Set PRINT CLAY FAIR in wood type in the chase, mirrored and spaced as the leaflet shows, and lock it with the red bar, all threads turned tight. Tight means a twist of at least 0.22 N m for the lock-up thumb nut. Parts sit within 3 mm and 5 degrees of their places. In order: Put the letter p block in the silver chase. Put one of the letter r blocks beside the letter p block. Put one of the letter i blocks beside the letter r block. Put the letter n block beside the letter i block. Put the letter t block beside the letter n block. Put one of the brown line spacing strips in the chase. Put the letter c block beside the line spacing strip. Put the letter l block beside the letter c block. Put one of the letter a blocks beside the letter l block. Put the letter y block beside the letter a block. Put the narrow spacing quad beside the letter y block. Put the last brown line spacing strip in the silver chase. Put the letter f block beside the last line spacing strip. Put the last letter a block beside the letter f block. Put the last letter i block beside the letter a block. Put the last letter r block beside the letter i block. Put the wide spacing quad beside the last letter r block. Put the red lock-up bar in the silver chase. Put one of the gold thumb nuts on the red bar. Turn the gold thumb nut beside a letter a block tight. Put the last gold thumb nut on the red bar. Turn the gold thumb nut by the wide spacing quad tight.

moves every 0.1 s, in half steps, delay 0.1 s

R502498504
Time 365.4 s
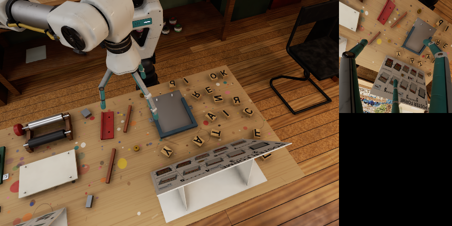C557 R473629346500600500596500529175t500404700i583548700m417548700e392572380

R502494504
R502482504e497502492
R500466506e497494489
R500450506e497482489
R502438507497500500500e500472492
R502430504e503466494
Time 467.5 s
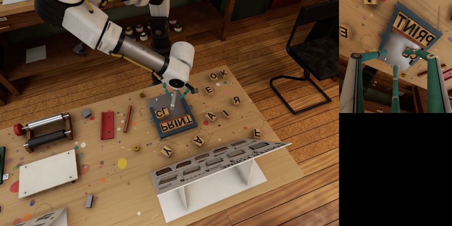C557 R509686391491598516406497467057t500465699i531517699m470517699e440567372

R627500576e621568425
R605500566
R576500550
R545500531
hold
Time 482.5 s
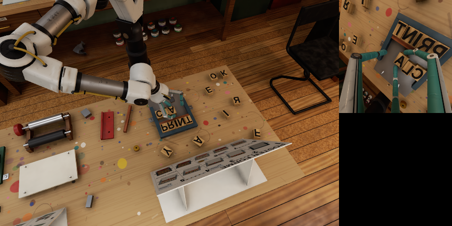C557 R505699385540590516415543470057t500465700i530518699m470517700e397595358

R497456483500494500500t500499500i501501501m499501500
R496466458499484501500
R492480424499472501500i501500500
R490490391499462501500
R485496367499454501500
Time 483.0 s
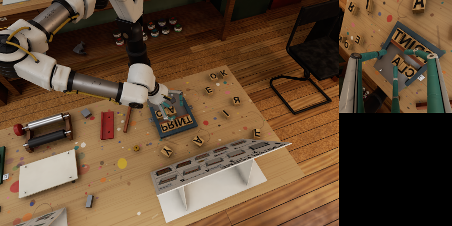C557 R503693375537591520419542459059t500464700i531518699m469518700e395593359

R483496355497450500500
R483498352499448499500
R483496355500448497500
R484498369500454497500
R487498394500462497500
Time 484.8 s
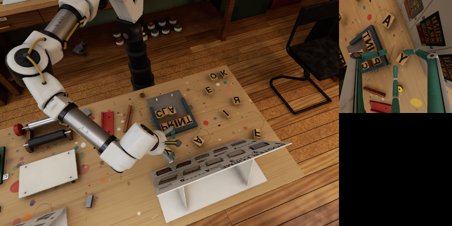C557 R498697336525590535447543427059t500464700i531518699m469518700e407601355

R500532503t500503500i498499500m503498500
Rt500505499i494497499m506496498
R497508503t500514497i483490496m518490495
R496502502t500502500i498499500m501499500
Rt500505500i492496499m509496499
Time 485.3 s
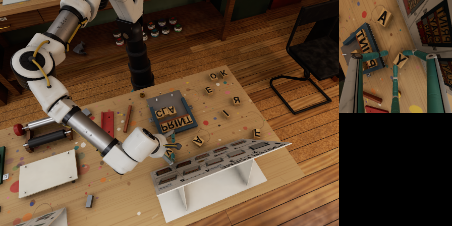C557 R498702336525590534447543426042t500474698i526512698m474512698e408602354

Rt500496501i499502501m500503501
Rt500498501i499502501m500503501
Ri499503501
R499496501m501502501
R499494501i498501500
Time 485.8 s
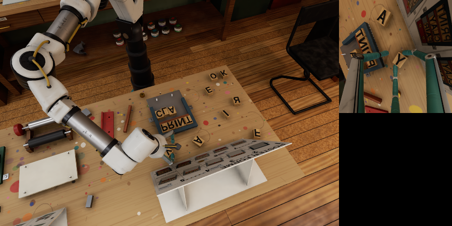C557 R498702336525590534447543427048t500470700i527515700m473516700e408602354

R500486503m502501500
R500468503
R499448504i498500500m503499499
R499440504
R500446503i497499499
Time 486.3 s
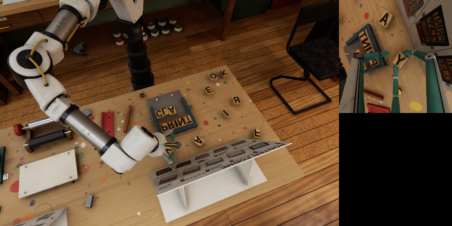C557 R498696336526590534447543427048t500470700i527516700m474516700e406600355

R500462503m503499499
R500478503
Ri497499499m503498499
hold
Ri496499499
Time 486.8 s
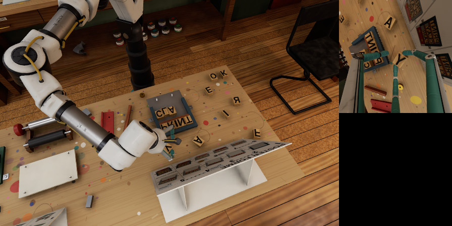C557 R498692336525590534447543426047t500470700i526515699m474515699e405599355

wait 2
R502496510499502501500i496499500m504500500
R503494523499506501500
R511494552499514501500
R518494583499524501500i496498499
R526496615499536501500
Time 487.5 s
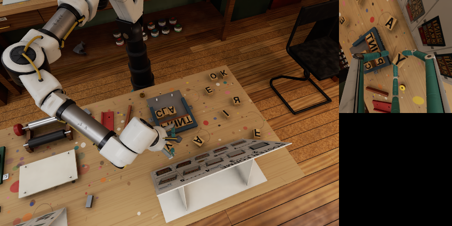C557 R500692342527591532442541430047t500470700i526515700m474515700e403598356

R532496638499542501500m505499499
R535496652499546501500
R537496656500548500500
R535498655501548499500
R535500649503548497500i496500499
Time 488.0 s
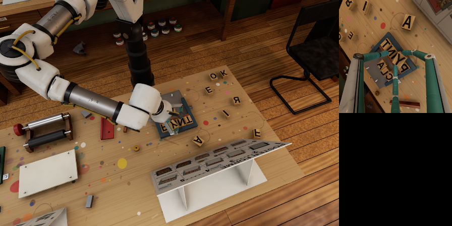C557 R507692367533592522424540448047t500470700i526514700m474515700e399595357

R529504629503540497500m505499498
R523506601503532497500
R514508563503520497500
R505506535i495500499m505499499
hold
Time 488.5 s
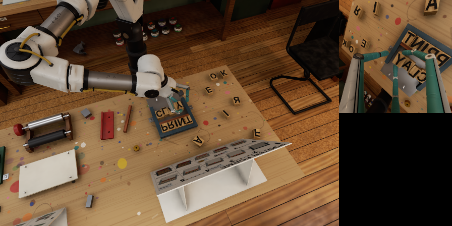C557 R512693388540591514415542468046t500470700i526514700m474515699e403598356

R499500507500502500500
Rm505499500
hold
Ri494500499
hold
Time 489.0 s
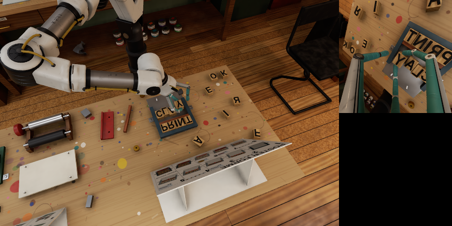C557 R512694389540591514415542469047t500470700i526515700m474515700e403598356

Ri494499499
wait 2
R500500503500498500500
R499504501
R497512503501496501500i494498499
R497520503
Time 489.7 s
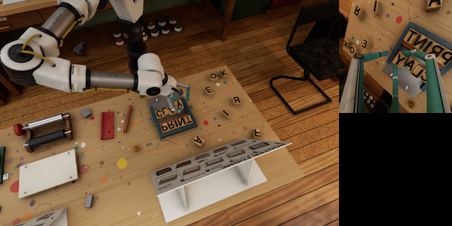C557 R512694388540591514415542468047t500470700i526515700m474515700e403598356

R497526503
R497528503
R496524502m506499499
R496520502
R496514502
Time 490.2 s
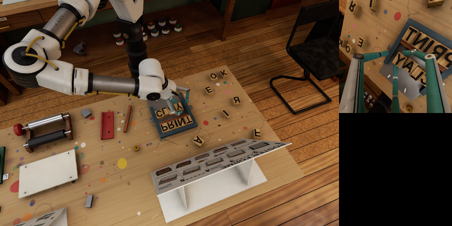C557 R512700388539591516415542468046t500470700i526515700m474515700e404600355

Rt500498500i497500499m504501499
R502500504t500495500i500502499m500503499
R504496507t500495500i501503499
R506494506i501502499m499502499
Ri501501500m499501499
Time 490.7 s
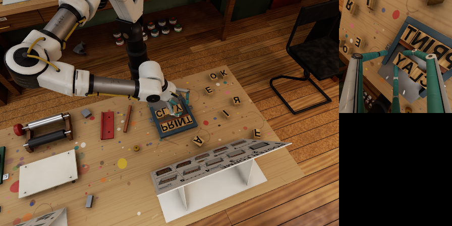C557 R512701388539591515415542468053t500465700i527517699m473518699e405600355

R502496504i502501500m498501500
Ri503500501m497500501
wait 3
R499488504
R499476504
R497460500501502501500
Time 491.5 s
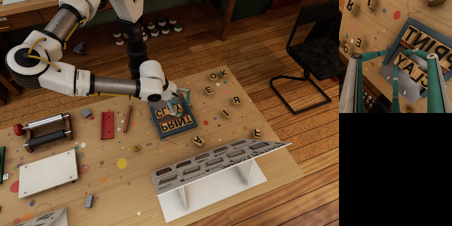C557 R512700389539591516415542468057t500465700i531518699m470518699e405600355

R493452493503508503500t500499500i501500500m499500500
R481460471509524511500
R463474446516544521500
R441488414521572533500
R423496386524594542500
